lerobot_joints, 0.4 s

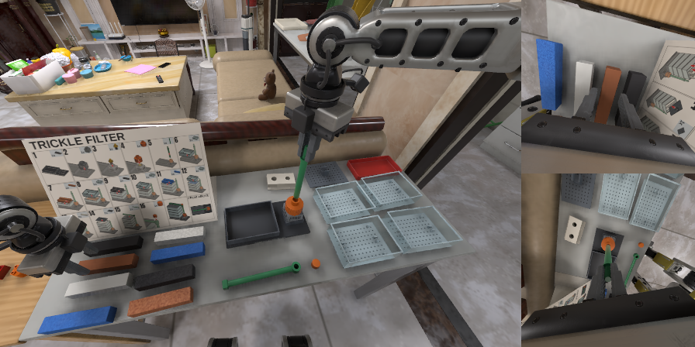R joints 106 33 -100 102 -77 86 -60, 429 -108 1037, 0 0 -100, -79 -61 0, 11. L joints 80 89 -114 113 -106 59 -54, 292 420 819, 0 0 -100, 99 12 0, 39. Torso joints 442. Base. Camera 119 -2 1314, 67 -2 -74, -3 -100 0
{"right_j1.pos": 105.8, "right_j2.pos": 32.8, "right_j3.pos": -100.3, "right_j4.pos": 102.2, "right_j5.pos": -77.3, "right_j6.pos": 85.7, "right_j7.pos": -60.2, "right_grip.pos": 10, "left_j1.pos": 79.7, "left_j2.pos": 89.2, "left_j3.pos": -114.5, "left_j4.pos": 113.4, "left_j5.pos": -105.5, "left_j6.pos": 58.7, "left_j7.pos": -54.3, "left_grip.pos": 35, "t1.pos": 441.6, "forward.pos": 0.0, "left.pos": 0.0, "turn_left.pos": 0.0}

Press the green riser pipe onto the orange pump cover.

{"right_j1.pos": 105.0, "right_j2.pos": 32.9, "right_j3.pos": -100.7, "right_j4.pos": 102.3, "right_j5.pos": -78.1, "right_j6.pos": 84.9, "right_j7.pos": -60.1, "right_grip.pos": 0, "left_j1.pos": 79.7, "left_j2.pos": 89.1, "left_j3.pos": -114.5, "left_j4.pos": 113.4, "left_j5.pos": -105.5, "left_j6.pos": 58.7, "left_j7.pos": -54.3, "left_grip.pos": 35, "t1.pos": 441.6, "forward.pos": 0.0, "left.pos": 0.0, "turn_left.pos": 0.0}
